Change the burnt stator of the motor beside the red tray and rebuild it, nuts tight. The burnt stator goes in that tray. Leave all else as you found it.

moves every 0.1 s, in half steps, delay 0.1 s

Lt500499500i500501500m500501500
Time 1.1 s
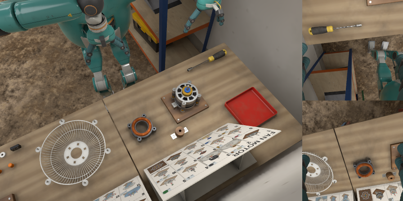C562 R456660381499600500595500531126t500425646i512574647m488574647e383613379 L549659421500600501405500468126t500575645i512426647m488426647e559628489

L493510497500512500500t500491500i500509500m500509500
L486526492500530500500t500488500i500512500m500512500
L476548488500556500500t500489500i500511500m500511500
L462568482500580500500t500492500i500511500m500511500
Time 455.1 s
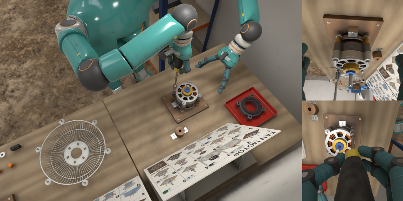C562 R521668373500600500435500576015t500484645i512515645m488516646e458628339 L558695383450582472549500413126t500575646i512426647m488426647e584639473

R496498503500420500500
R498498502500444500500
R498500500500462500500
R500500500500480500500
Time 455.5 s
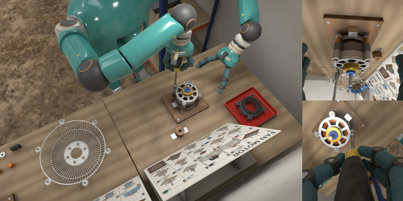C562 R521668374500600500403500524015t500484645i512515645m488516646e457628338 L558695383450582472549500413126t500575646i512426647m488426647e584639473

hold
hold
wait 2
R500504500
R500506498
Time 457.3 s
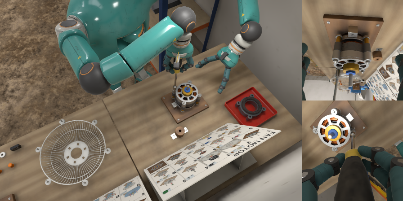C562 R521670373500600501401500515015t500484645i512515645m488516646e458630338 L558695382450582472549500413126t500575646i512426647m488426647e584639473

R504500499500590500500
R504500497500608500500
R503500495500610500500
R503500495500610500500e495478507
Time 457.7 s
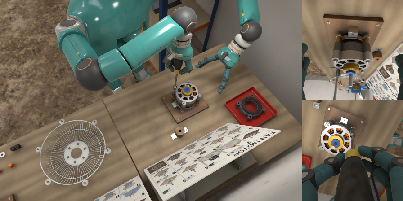C562 R521670373500600500429500571015t500484645i512515645m488516646e457627339 L558695383450582472549500413126t500575646i512426647m488426647e584640473

R503500495500608500500
R501500494500610500500
R499500494502610500500e487478504
R499500494502610500500
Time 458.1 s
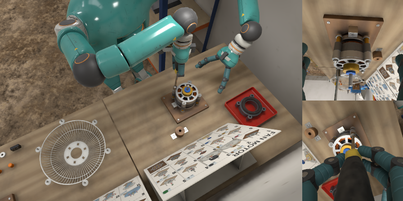C562 R522670372500600500513500599015t500484645i512515645m488516646e454622340 L558695382450582472549500413126t500575646i512426647m488426647e584640473

R497498494500610500500
R497498494500610500500e489478506
R495500497500608500500
R493500497500610500500e487476508
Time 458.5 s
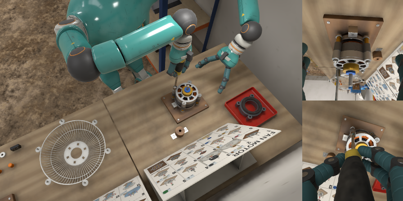C562 R521670371500600500575500566015t500484645i512515645m488516646e453618341 L558695382450582472549500413126t500575646i512426647m488426647e584639473

R494500499500610500500
R494500499502610500500e488476510
R494500499502608500500
R494500501500610500500
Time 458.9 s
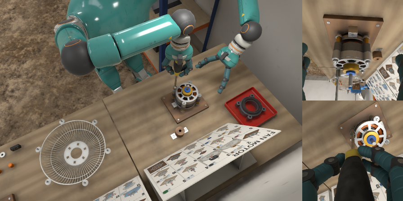C562 R520670370500600500600500490015t500484645i512515645m488516646e450613343 L558695382450582472549500413126t500575646i512426647m488426647e584640473

R494500503500610500500e493472516
R495500505500608500500
R497500505500606500500
R497500505500594500500
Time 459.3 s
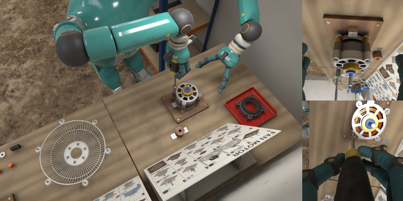C562 R519670371500600500561500421015t500484645i512515645m488516646e448608346 L558695383450582472549500413126t500575646i512426647m488426647e584639473

R499500504500580500500
R499500504502572500500e499496504
R498498502502566500500
R498498502500540500500
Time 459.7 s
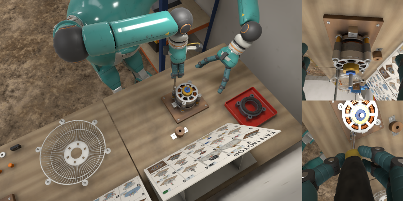C562 R518670372500600500507500400015t500484645i512515645m488516646e448605348 L558695383450582472549500413126t500575646i512426647m488426647e584640473

hold
R500500500500502500500
hold
R500500500500496500500
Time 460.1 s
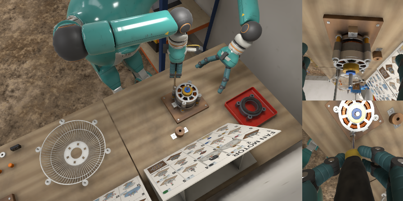C562 R518670372500600500495500400015t500484645i512515645m488516646e448605348 L558695383450582472549500413126t500575646i512426647m488426647e584640473

R500500498500472502500
R500498498500450502500
R500496498500462500500
R500494500
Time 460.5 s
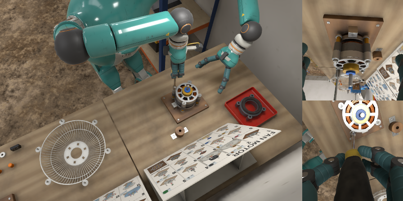C562 R518670372500600500518500402015t500484645i512515645m488516646e448607347 L558695382450582472549500413126t500575646i512426647m488426647e584640473

R498490500
R498486500500498500500
R498478500
R503472504500494500500
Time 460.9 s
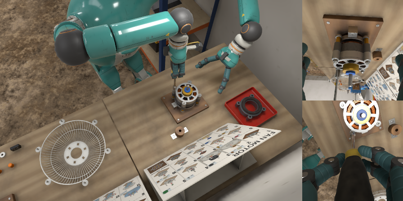C562 R518669371499600500520500402015t500484645i512516646m488516646e448607346 L558695382450582472549500413126t500575646i512426647m488426647e584640473

R516470509500470498500t500523488i500483493e514492512
R531486517500444500500e535504514
R556502527500430502500t500522489i500484494e558518520
R571504532500428500500
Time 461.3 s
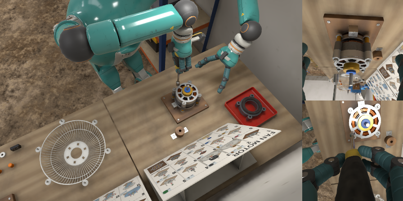C562 R523665374500600500546500411015t500484645i512516646m488516646e451606348 L558695383450582472549500413126t500575646i512426647m488426647e584639473

R563498531498428500500
R545498522498430500500
R524500512500442498500
R510500500500454498500e506506501
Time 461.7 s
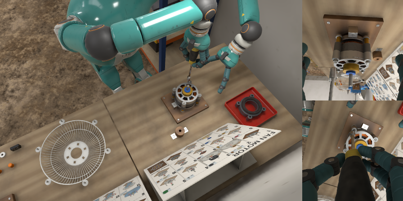C562 R535665380499600500584500446015t500484645i512516646m488516646e465612354 L558695383450582472549500413126t500575646i512426647m488426647e584640473

R502500498500468500500
R500498500500480500500
R500500502500490500500
R500500500
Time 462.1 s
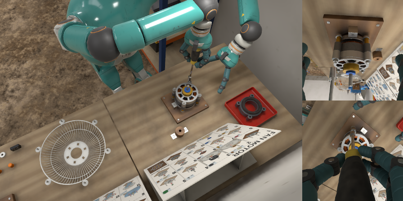C562 R536665380500600500594500465015t500484645i512516646m488516646e466613354 L558695383450582472549500413126t500575646i512426647m488426647e584640473

hold
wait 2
R502508500
R504518497500502500500
R504518497
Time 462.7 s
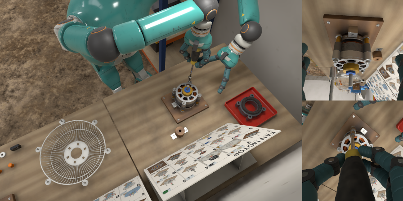C562 R536666380500600500594500466015t500484645i512516646m488516646e466613354 L558695383450582472549500413126t500575646i512426647m488426647e584640473

R502510500
R500508500
R498508500
hold
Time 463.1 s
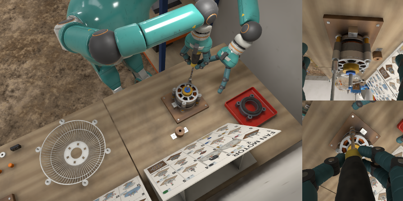C562 R536669379500600500594500465015t500484645i512516646m488516646e467615353 L558695382450582472549500413126t500575646i512426647m488426647e584640473

R500502500
hold
hold
hold
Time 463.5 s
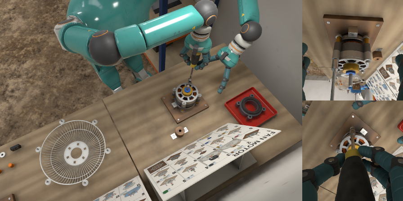C562 R536670379500600500594500465015t500484645i512516646m488516646e467615353 L558695382450582472549500413126t500575646i512426647m488426647e584640473

hold
R500500500500502500500
R498500502500514500500
R499500504500526500500
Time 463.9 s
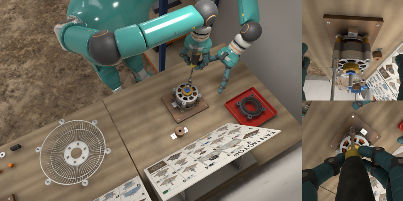C562 R536670379500600500593500463015t500484645i512516646m488516646e467615353 L558695382450582472549500413126t500575646i512426647m488426647e584640473

R498500502500532500500
R498500502500530500500
R500500500500520500500
R500500500e494492503
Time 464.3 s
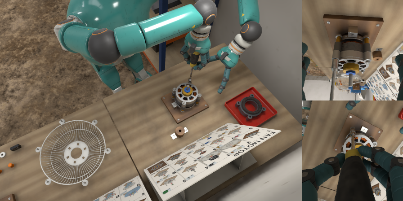C562 R536670380500600499583500445015t500484645i512515646m488516646e466614353 L558695382450582472549500413126t500575646i512426647m488426647e584640473

hold
hold
R500500500502514500500
R498500500502530500500
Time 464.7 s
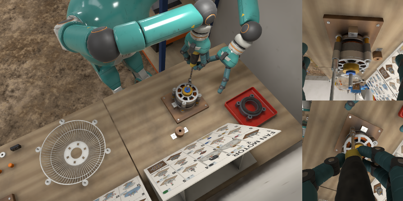C562 R536670380500600499582500442015t500484645i512515646m488516646e466613354 L558695382450582472549500413126t500575646i512426647m488426647e584640473

R498500502500536500500
R498500502500534500500
R498500500500520500500
R500500498500508500500
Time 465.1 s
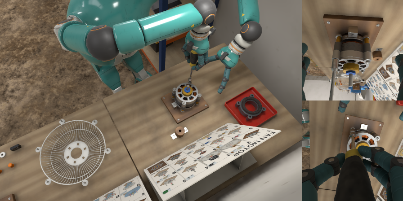C562 R536670380500600500566500425015t500484645i512515646m488516646e466612354 L558695383450582472549500413126t500575646i512426647m488426647e584640473

hold
R500500500
R500500500502496500500 L498498502t500496500i500504500m500504500
R500500498500472500500 L496488511t500488500i500512500m500512500
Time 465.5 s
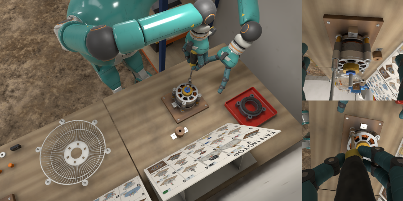C562 R536670380500600500566500425015t500484645i512515646m488516646e466612354 L558695383450582472549500413126t500575646i512426647m488426647e584640473

R502498498500452500500e504506497 L494478521
R502496500500464500500 L493468530t500490499i500510499m500510499
R500494500 L491464532t500493499i500510499m500510499
R500492500 L490462534t500494500i500511500m500511500
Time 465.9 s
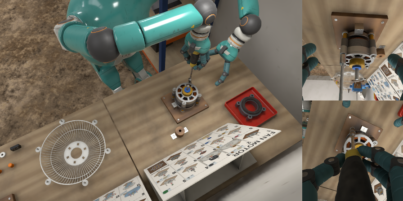C562 R536669380500600500582500443015t500484645i512515646m488516646e466613354 L556690388450582472549500413105t500562646i512440647m488440647e584637477

R500490500500500500500 L490462534t500495500i500512500m500512500
R500486502 L490462534t500494500i500513500m500512500
R498478502 L490462532t500493500i500512500m500511500
R498468502 L491460530t500492500i500512500m500512500
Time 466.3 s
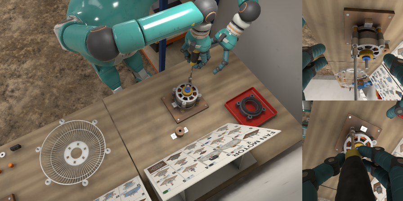C562 R536667380500600500582500443015t500484645i512515646m488516646e466612354 L554682395450582472549500413084t500555646i512454647m488454647e583634485

R501458506 L491458530500498500500t500491500i500505500m500505500
R500442514 L490454532498492500500t500491500i500505500m500505500
R500430520502504500500 L490452534498484502500t500491500m500503500
R501446528516530497500e492478514 L490448534496478503500t500491500
